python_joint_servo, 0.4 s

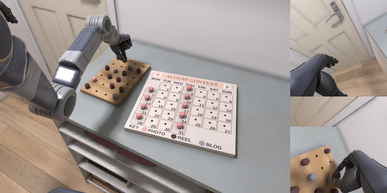R joints -16 33 20 67 -18 -58 -16, 638 -208 839, 5 -29 -96, 99 15 1, 5, tips 15 31 124, 16 59 125, 7 44 65, -10 41 57, -21 41 52. L joints 4 31 -2 108 2 -103 -1, 514 208 1006, 0 0 -100, -100 0 0, 96, tips 15 12 123, 21 -106 124, 4 -106 125, -13 -107 122, -28 -104 102. Torso joints 619. Base. Camera -80 -486 1353, 69 18 -70, 23 -97 -3
right.servo_j([-0.279, 0.581, 0.353, 1.169, -0.322, -1.018, -0.271])
right.gripper.move(0.005)
right.move_thumb(0.015, 0.031, 0.124)
right.move_index(0.016, 0.059, 0.125)
right.move_middle(0.007, 0.044, 0.065)
right.move_ring(-0.010, 0.041, 0.057)
right.move_little(-0.021, 0.041, 0.052)
left.servo_j([0.066, 0.548, -0.032, 1.890, 0.038, -1.791, -0.012])
left.gripper.move(0.096)
left.move_thumb(0.015, 0.012, 0.123)
left.move_index(0.021, -0.106, 0.124)
left.move_middle(0.004, -0.106, 0.125)
left.move_ring(-0.013, -0.107, 0.122)
left.move_little(-0.028, -0.104, 0.102)
torso.move(0.619)
base.move(0.000, 0.000, 0.000)

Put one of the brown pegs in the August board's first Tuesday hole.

right.servo_j([-0.108, 0.479, 0.391, 1.335, -0.079, -1.081, -0.620])
right.gripper.move(0.000)
right.move_thumb(0.017, 0.048, 0.119)
right.move_index(0.018, 0.041, 0.119)
right.move_middle(0.007, 0.045, 0.063)
right.move_ring(-0.010, 0.043, 0.056)
right.move_little(-0.022, 0.042, 0.051)
